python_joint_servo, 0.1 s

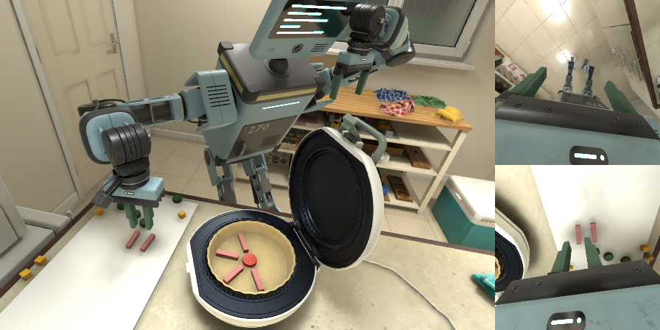R joints -29 89 71 99 -89 103 47, 394 -570 93, 1 0 -100, -62 -79 -1, 26. L joints 157 29 -82 105 132 -105 84, 351 100 311, 0 0 -100, 0 -100 0, 110. Torso joints 393. Base. Camera 896 -635 571, -69 48 -55, 53 84 7
right.servo_j([-0.510, 1.556, 1.237, 1.733, -1.545, 1.795, 0.818])
right.gripper.move(0.026)
left.servo_j([2.742, 0.509, -1.425, 1.834, 2.297, -1.832, 1.470])
left.gripper.move(0.110)
torso.move(0.393)
base.move(0.000, 0.000, 0.000)

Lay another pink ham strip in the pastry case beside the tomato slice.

right.servo_j([-0.583, 1.449, 1.279, 1.772, -1.593, 1.771, 0.804])
left.servo_j([2.740, 0.510, -1.426, 1.835, 2.295, -1.832, 1.469])
